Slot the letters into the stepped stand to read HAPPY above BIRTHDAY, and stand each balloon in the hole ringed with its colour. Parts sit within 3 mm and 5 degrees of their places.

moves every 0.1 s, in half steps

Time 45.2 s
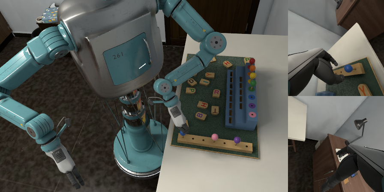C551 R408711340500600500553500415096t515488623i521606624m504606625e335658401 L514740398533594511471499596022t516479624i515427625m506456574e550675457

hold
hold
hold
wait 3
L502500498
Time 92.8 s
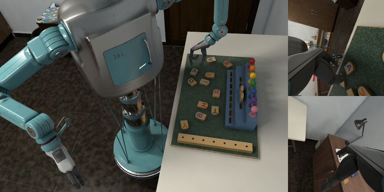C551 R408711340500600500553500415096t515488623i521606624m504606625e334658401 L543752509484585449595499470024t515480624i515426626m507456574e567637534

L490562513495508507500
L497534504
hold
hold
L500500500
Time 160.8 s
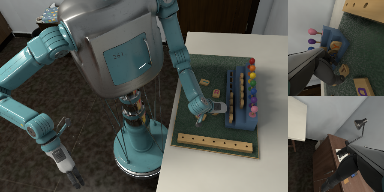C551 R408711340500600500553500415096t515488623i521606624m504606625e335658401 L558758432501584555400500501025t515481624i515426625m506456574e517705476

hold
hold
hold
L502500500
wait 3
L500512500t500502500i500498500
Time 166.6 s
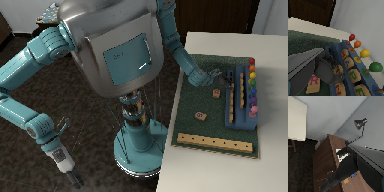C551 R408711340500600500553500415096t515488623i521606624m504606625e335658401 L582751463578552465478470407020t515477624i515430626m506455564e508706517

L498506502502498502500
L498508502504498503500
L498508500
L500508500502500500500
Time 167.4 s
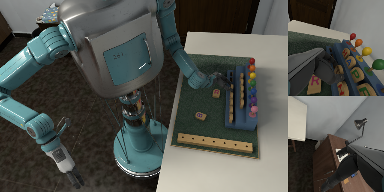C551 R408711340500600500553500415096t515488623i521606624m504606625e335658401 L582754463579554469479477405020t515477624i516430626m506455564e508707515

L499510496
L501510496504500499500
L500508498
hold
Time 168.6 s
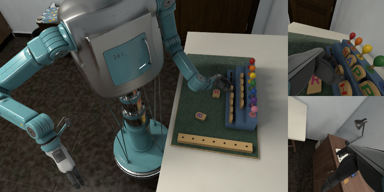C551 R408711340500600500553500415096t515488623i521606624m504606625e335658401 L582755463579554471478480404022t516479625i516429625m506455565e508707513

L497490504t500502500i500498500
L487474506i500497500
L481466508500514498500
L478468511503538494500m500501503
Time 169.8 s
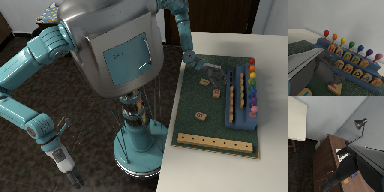C551 R408711340500600500553500415096t515488623i521606624m504606625e335658401 L569751467522548415404494472024t515481625i515426625m506457574e524681551

L491524505503560490500e561464500
L493526505503554492500e562474488
L496524501503542494500
L498524502501530496500
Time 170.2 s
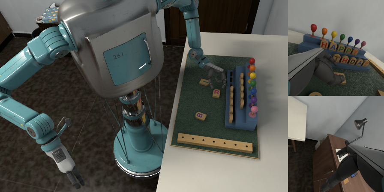C551 R408711340500600500553500415096t515488623i521606624m504606625e335658401 L567757467494550414400499506024t515481625i515426625m506457574e535676549

L498518500500518498500
L500510500
hold
hold
hold
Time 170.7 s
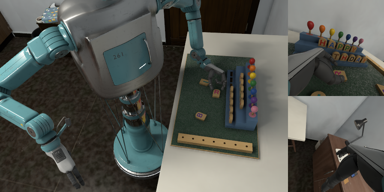C551 R408711340500600500553500415096t515488623i521606624m504606625e335658401 L567758468490550414401500512024t515481625i515426625m506457574e538676547

hold
L500512500t500502500i500498500
L500524500
L500528498
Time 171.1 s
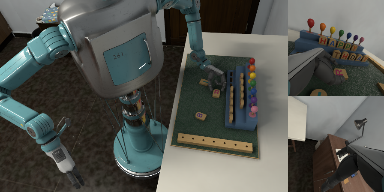C551 R408711340500600500553500415096t515488623i521606624m504606625e335658401 L567762468490550414401500512026t515482624i515424625m506457574e537678546

L500524500
L500516500
hold
hold
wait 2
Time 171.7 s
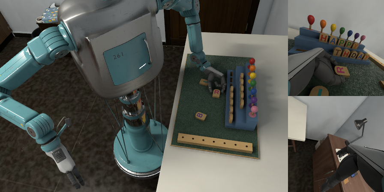C551 R408711340500600500553500415096t515488623i521606624m504606625e335658401 L567764467490550414401500512027t515482624i515424625m506457574e536681544

L500502500t500494500i500506500
hold
Lt500494500i500506500
Lt500498500
Lt501496499i501506499m500500499
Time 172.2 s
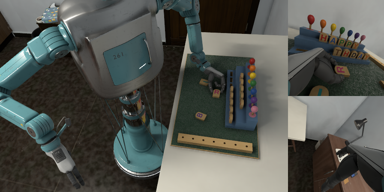C551 R408711340500600500553500415096t515488623i521606624m504606625e335658401 L567764467490550414401500512020t515478625i515429626m506457574e536681544

Lt501491498i502510498m500500497
Lt501486497i502514497
L500498500i501513497m500500497
L500482500500502498500t501486497i501513497m500500497
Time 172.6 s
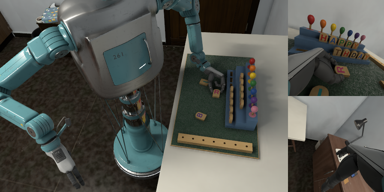C551 R408711340500600500553500415096t515488623i521606624m504606625e335658401 L567764467490550414401500512018t515477624i516430625m506457571e536681544

L502466500503508492500m500500497
L508460501509526479500m500500497
L512462502513542465500
L518464504516552454500m500500497
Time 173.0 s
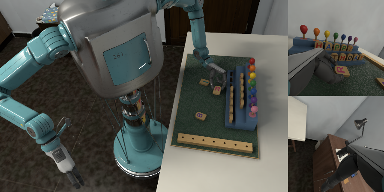C551 R408711340500600500553500415096t515488623i521606624m504606625e335658401 L568757468484557419405512528018t515477624i515430625m506456567e542674546

L520468505517554448500
L522472505517552444500m500500497
L520474505518548440500
L521476507518544438500
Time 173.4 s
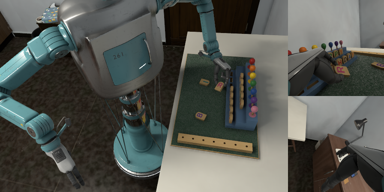C551 R408711340500600500553500415096t515488623i521606624m504606625e335658401 L572752470483574435432539562018t515477624i515430625m506456564e551665544

L521480507518542438500m500499499
L521482507520540436500
L521486507521538434500
L521490507523534434500
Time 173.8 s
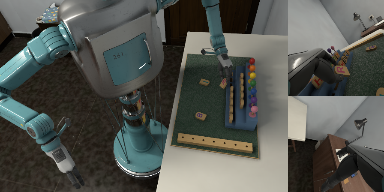C551 R408711340500600500553500415096t515488623i521606624m504606625e335658401 L577749472503586449475550583019t515477624i515430625m506456563e556657543

L521494507523532434500e512470498
L522498505522528436500e506480501
L522504503520522442500e497494506
L518512502516516456500e491508509
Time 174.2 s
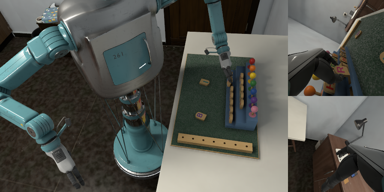C551 R408711340500600500553500415096t515488623i521606624m504606625e335658401 L582748473530586459510540591019t515477624i515430625m506456563e557653544

L516514502512510471500
L510510501506504485500
hold
L500500500500500500500
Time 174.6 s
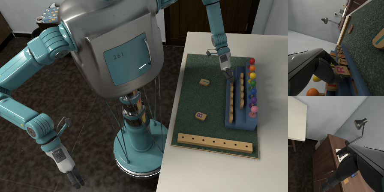C551 R408711340500600500553500415096t515488623i521606624m504606625e335658401 L585750474543582463522530593019t515477624i515430625m506456563e555655545

hold
hold
hold
hold
L500502498
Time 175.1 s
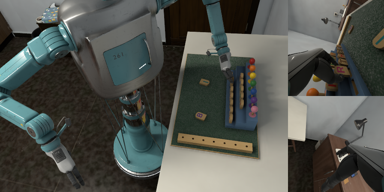C551 R408711340500600500553500415096t515488623i521606624m504606625e335658401 L585750474543583463522530593019t515477624i515430625m506456563e555655545

L500506498
L500508500
L500508500
L500508500502500500500
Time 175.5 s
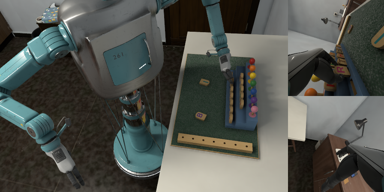C551 R408711340500600500553500415096t515488623i521606624m504606625e335658401 L585752473543583463522530593019t515477624i515430625m506456563e555656544

L500506502
L500504500506500499500
L501506496510500497500
L499508494512500498500
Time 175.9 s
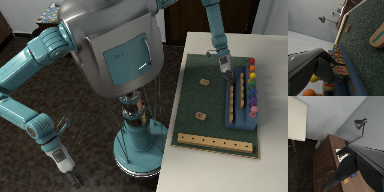C551 R408711340500600500553500415096t515488623i521606624m504606625e335658401 L585753473544584468522525594019t515477624i515430625m506456563e555657544

L499510494508500497500
L499510496
hold
hold
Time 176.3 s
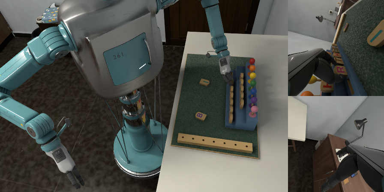C551 R408711340500600500553500415096t515488623i521606624m504606625e335658401 L585755473544584470522522595019t515477624i515431625m506456563e554658544

hold
L500500502t501490498i501509498
Lt500497500i500503500
L501498504t500501500i500499500
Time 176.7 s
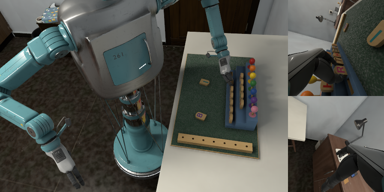C551 R408711340500600500553500415096t515488623i521606624m504606625e335658401 L585755473544584470522522595020t515478625i515430626m506456563e554658544

L501496504t500501500i500499500
L496490503t500502500i500498500
L490480503502498500500t500502500i500498500
L484474502506494501500t500502500i500498500m500500501
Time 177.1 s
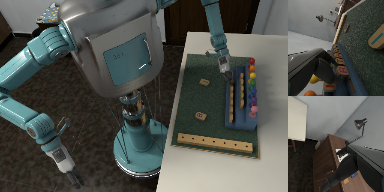C551 R408711340500600500553500415096t515488623i521606624m504606625e335658401 L584752474545585471521521595023t515480625i515427626m506456563e554656546

L482472502510492499500m500501505
L484478502514490500500m500501507
L486486502518488502500m500501507
L486492500518488504500m500500506
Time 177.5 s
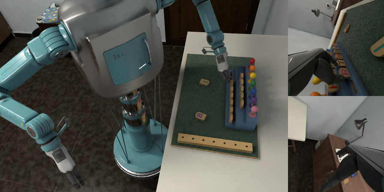C551 R408711340500600500553500415096t515488623i521606624m504606625e335658401 L581748474545588484513511599024t515480625i515426626m506457571e543659554

L484492500518488504500
L482494502523486509500e413578501
L477498505528484514500e439566486
L473500507533484523500m500500501e479544479
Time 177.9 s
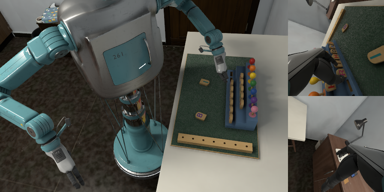C551 R408711340500600500553500415096t515488623i521606624m504606625e335658401 L576747476539592504503495600024t515480625i515426626m506457574e526674555

L469502508536482533500
L464506511534486547500
L460512515531492556500
L463516517520500561500
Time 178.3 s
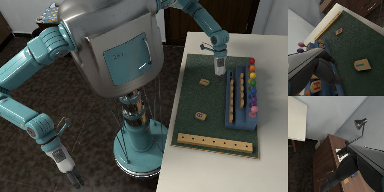C551 R408711340500600500553500415096t515488623i521606624m504606625e335658401 L567749479505596527501473596024t515480625i515426626m506457574e534676550

L468516516508506560500e548494470
L472518514498510560500e530508470
L474522515488514561500
L478526513480516558500
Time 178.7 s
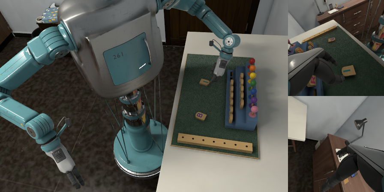C551 R408711340500600500553500415096t515488623i521606624m504606625e335658401 L561752482471592526518478596024t515480625i515426626m506457574e541677544

L480526512475516549500
L485526508479512536500
L491524505485508522500
L496516501
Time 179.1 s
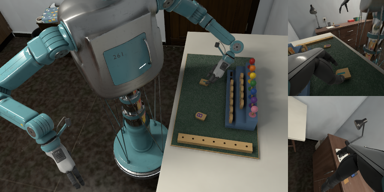C551 R408711340500600500553500415096t515488623i521606624m504606625e335658401 L557758483448584516530500595024t515480625i515426626m506457574e543684535

hold
hold
hold
hold
L500512500t500502500i500498500
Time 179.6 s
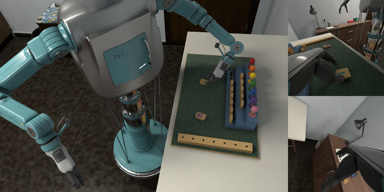C551 R408711340500600500553500415096t515488623i521606624m504606625e335658401 L557758483448584516530500595024t515480625i515426626m506457574e543684534

L500526502500502500500
L500530500t500502500
L500526500
hold
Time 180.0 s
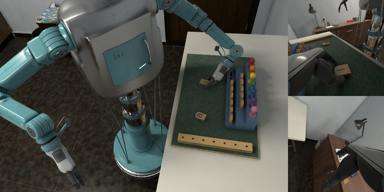C551 R408711340500600500553500415096t515488623i521606624m504606625e335658401 L556764483448584517531500595027t515482625i515424626m506457574e543687530

L500506500
hold
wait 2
Lt500494500i500506500
L500502500
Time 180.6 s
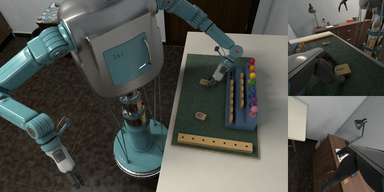C551 R408711340500600500553500415096t515488623i521606624m504606625e335658401 L557764483448584517531500595024t516480625i515426626m506457574e543687530

Li500507500
Lt499495500i500507500
Lt499499499i500503499
Lt500495499i501508498m500500499
Lt500490498i501512497m500500497
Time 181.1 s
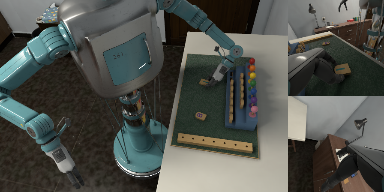C551 R408711340500600500553500415096t515488623i521606624m504606625e335658401 L557764483448584517531500595019t516478624i515429626m507457574e543687530

L500500502t501486497i502515496
L500484502m500500497
L502464502496500499500t500488498i501512498m500500497
L506446503475500491500t500492499i500507499m500500497
